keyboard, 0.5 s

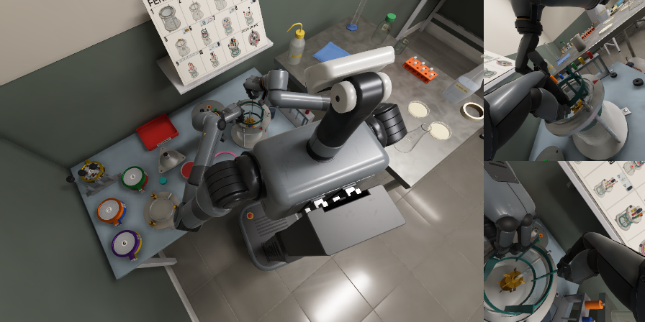R 31 816 679, 2 99 16, -77 -9 63, 0, tips 16 37 124, 24 49 124, 6 43 71, -13 40 64. L -26 862 578, 26 93 25, -68 37 -63, 0, tips 16 -40 122, 24 -51 125, 6 -54 123, -14 -43 57. Base. Camera 1043, -2 92 40, 100 2 0

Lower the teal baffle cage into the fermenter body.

R> index 1 1 0 middle 0 0 -4 ring 0 0 -4 L> a1 r5 z2 thumb -6 35 17 index 2 -28 13 middle 0 -17 8
